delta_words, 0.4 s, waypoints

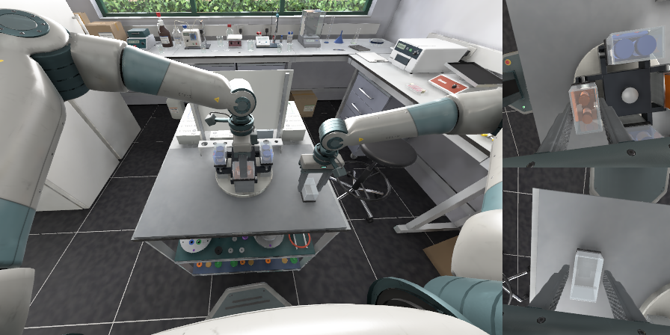R 228 546 378, 0 100 0, -100 0 -2, 64. L -28 451 397, 0 100 0, -5 0 100, 45. Base. Camera 601, 0 75 66, 100 0 0

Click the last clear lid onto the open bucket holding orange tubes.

R right 0 L down 14 tipaway 0 close 10 B500500500
